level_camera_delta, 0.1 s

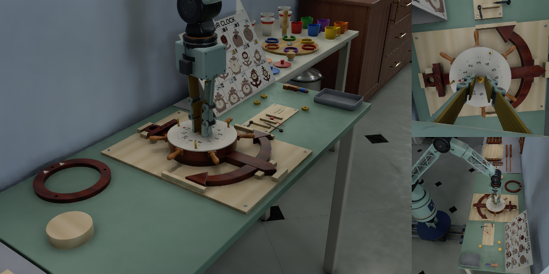R -19 578 1176, 0 100 0, 65 0 -76, 29. Base. Camera 657, -1 46 89, 100 1 0

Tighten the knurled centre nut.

R500500500500463500500
